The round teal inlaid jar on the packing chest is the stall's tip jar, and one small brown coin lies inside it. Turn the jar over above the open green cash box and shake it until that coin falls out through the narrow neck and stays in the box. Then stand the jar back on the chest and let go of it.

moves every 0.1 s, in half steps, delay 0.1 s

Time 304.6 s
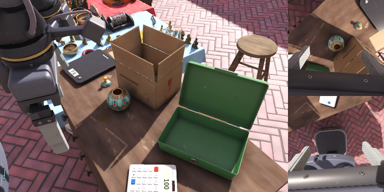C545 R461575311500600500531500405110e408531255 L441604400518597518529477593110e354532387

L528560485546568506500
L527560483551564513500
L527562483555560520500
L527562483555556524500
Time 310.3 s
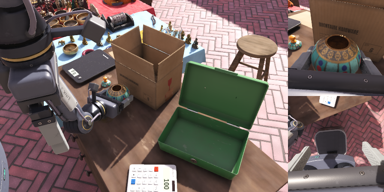C545 R461575311500600500531500405110e408531255 L473648406547531583588493453087e415559369

L549424450482498464500
L560432445482500460500
L569440440479500456500
L571448441477502456500
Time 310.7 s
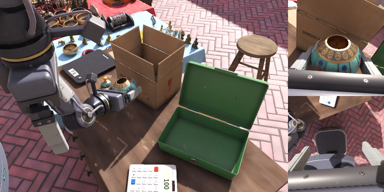C545 R461575311500600500531500405110e408531255 L486634395554528579582461458087e411554366

L578452439476504454500
L577458442478504455500
L579464441477504453500
L581466442475504452500e530536484
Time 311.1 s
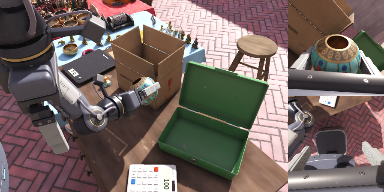C545 R461575311500600500531500405110e408531255 L501626383564522574564432465087e414557362

L582470443476504454500
L582474446476504454500
L585478444474504450500
L581482449473502453500
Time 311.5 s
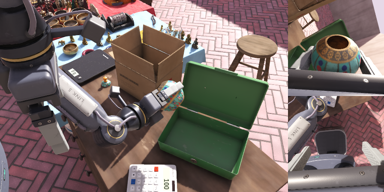C545 R461575311500600500531500405110e408531255 L522619369572510569530406483087e422568356

L574486456475502457500
L565488461478502462500
L547490473486502474500
L525492484492502484500
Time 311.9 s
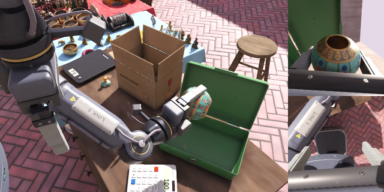C545 R461575311500600500531500405110e408531255 L537617361574502567504400498087e428582349

L508496495496502490500
L502498499
hold
hold
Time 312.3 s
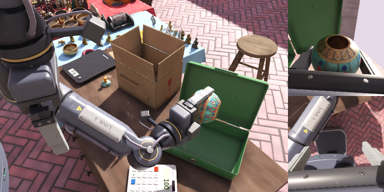C545 R461575311500600500531500405110e408531255 L538617360574500567500400500087e428584348

hold
hold
L495496503
hold
hold
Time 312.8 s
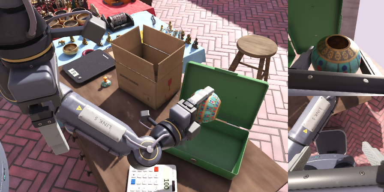C545 R461575311500600500531500405110e408531255 L538617360574500567500400500087e428584348

hold
L500494500490500485500
L503492498480502465500
L506490498469504446500
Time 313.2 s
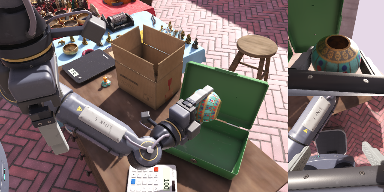C545 R461575311500600500531500405110e408531255 L539616360574494566482402511087e429586347

L509488499459508436500e514544500
L511488498456512431500
L511484498454516430500
L506450498457516440500
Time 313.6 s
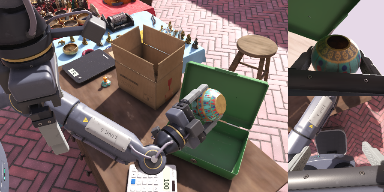C545 R461575311500600500531500405110e408531255 L542614359573479565445427540087e431595347

L503428501464516450500
L500478500469514458500
L500540500470514464500
L498512501471512469500e505522490
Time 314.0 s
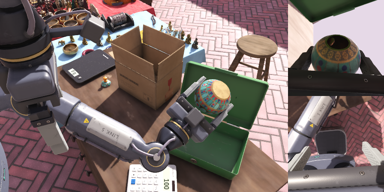C545 R461575311500600500531500405110e408531255 L543612359572471563431465563087e431598346

L496452500474512469500
L494482499474512474500
L497540502477510479500
L499510503481508481500
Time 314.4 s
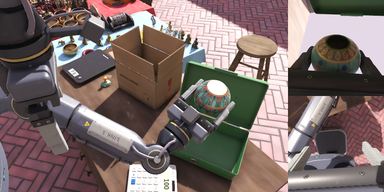C545 R461575311500600500531500405110e408531255 L542611359572470563432488572087e431599346

L498454501482508483500
L494482499488506489500
L496546500
L498550501
